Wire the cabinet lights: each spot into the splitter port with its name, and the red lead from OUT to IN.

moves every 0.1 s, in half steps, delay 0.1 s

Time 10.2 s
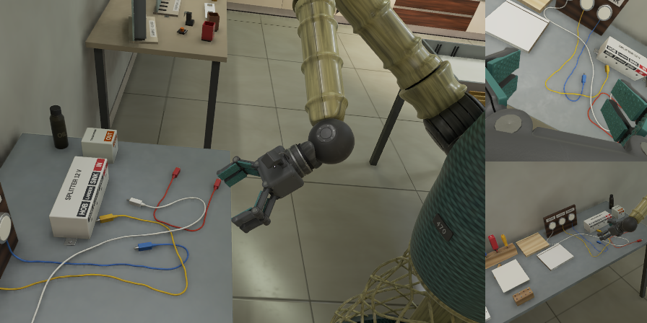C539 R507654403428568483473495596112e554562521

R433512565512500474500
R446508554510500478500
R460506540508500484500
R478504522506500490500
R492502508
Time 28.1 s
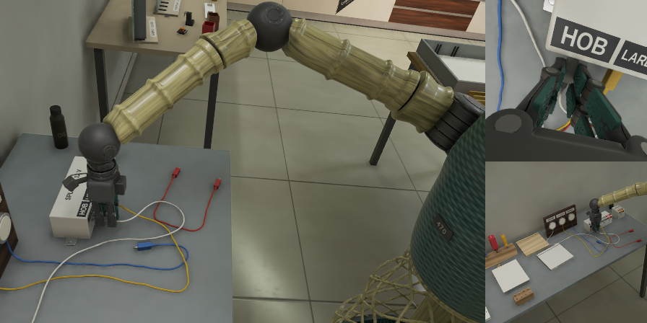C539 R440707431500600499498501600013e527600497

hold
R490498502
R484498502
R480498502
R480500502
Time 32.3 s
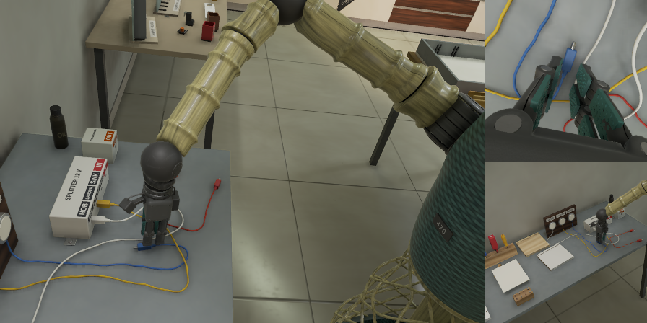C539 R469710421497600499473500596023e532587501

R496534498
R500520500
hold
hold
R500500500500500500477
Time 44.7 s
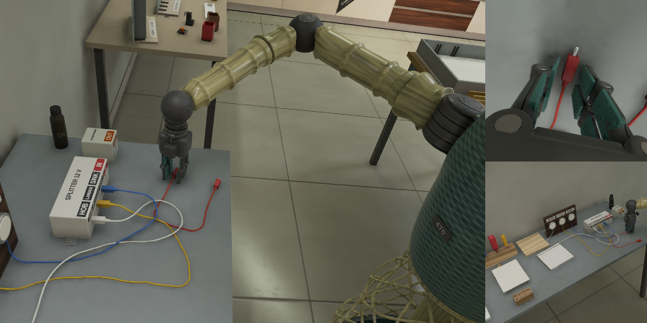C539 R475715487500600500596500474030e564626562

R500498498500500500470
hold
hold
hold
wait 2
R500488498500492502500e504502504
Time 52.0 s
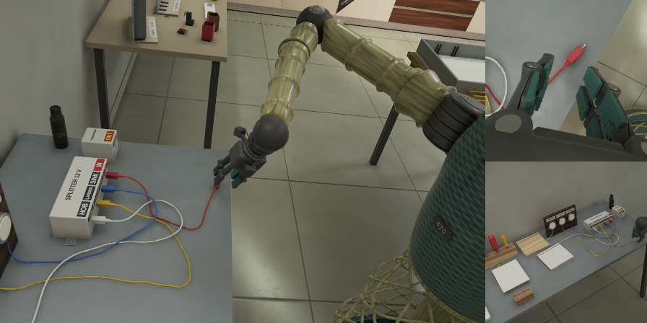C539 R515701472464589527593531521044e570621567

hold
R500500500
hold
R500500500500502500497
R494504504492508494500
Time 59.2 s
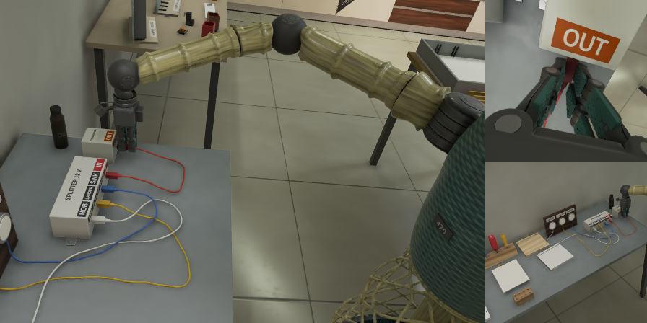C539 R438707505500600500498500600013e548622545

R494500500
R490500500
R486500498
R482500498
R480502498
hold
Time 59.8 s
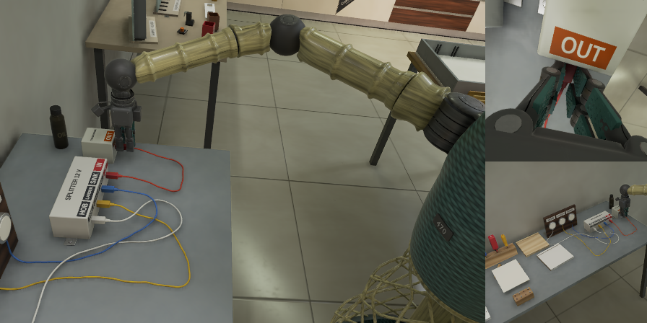C539 R437707505501600500498500600013e546622543

hold
R492500500
R496500500500500502523
R498500500
R498500498
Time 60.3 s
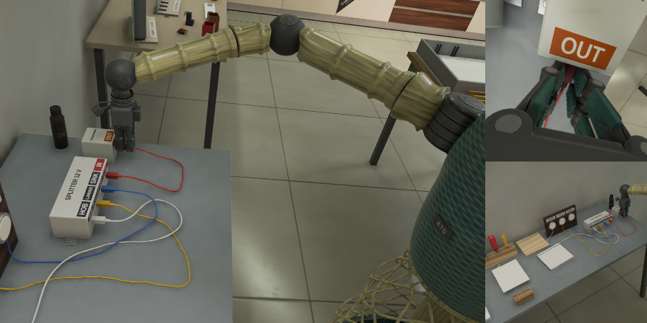C539 R436707505501600500497500600030e546622543

hold
hold
R504498502
hold
R500498498
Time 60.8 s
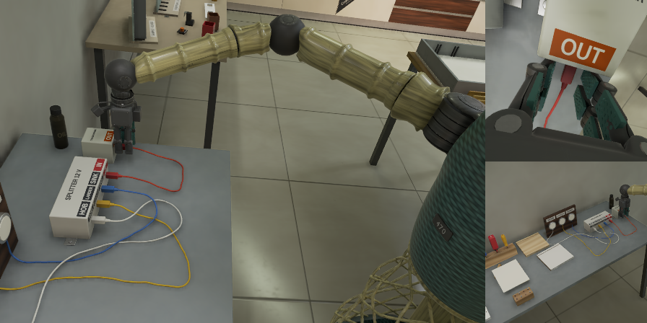C539 R436707506500600500498500600037e547622544

hold
R500496496500500502500
R506476498500500506500
R512452498500500510504
R520430488500500520500
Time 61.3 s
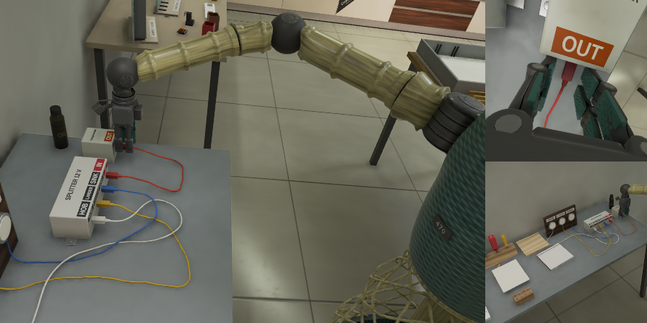C539 R437702505496600500498500600040e549619547

R526424474500500530509
R532430460498500534500e561484561
R536440452498500536507e560494557
R536448450500500538500
R536450450500500536504
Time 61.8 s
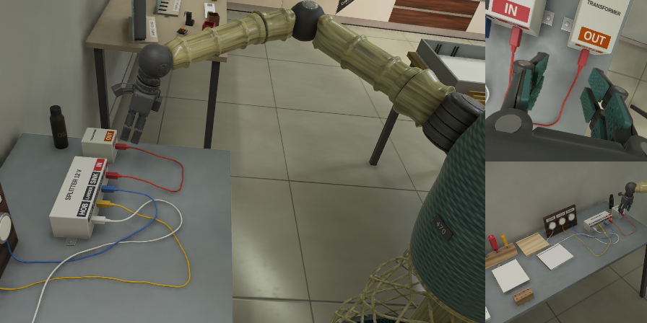C539 R445685495466594499498500600056e564615561

R530456456498498530500
R522466466498498524500
R512484484
R504496494
R500500498500500500500
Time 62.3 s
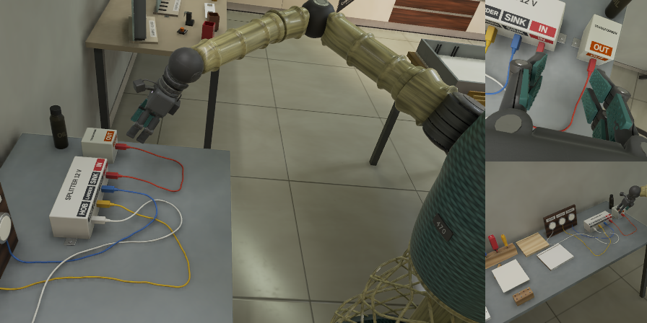C539 R450678488450586498497500600061e570615566

hold
hold
hold
hold
hold
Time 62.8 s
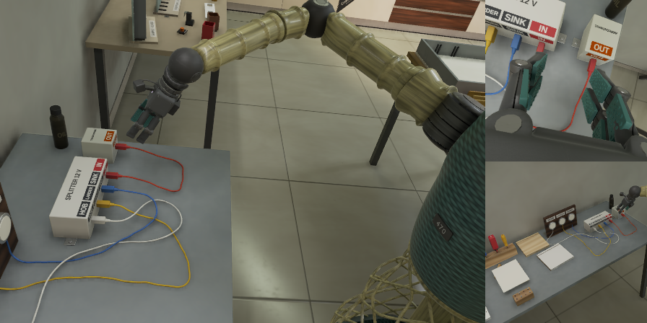C539 R450678488450586498497500600061e570615566

hold
hold
hold
hold
hold
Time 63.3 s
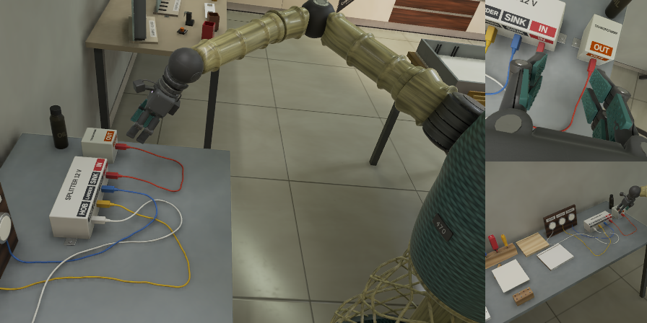C539 R450678488450586498497500600061e570615566

done
